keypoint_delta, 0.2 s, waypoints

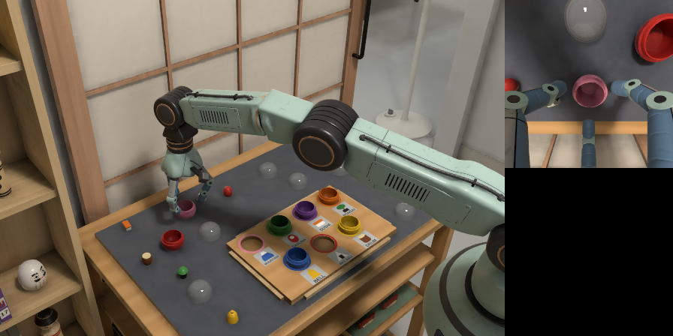R -163 798 988, -1 100 0, -98 0 -17, 63, tips 0 -40 146, 34 20 146, -35 20 146. Base. Camera 861, 0 58 81, 100 0 0

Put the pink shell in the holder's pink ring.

R499516499495500500504500502t500500500i499501500m500500500 B500500500
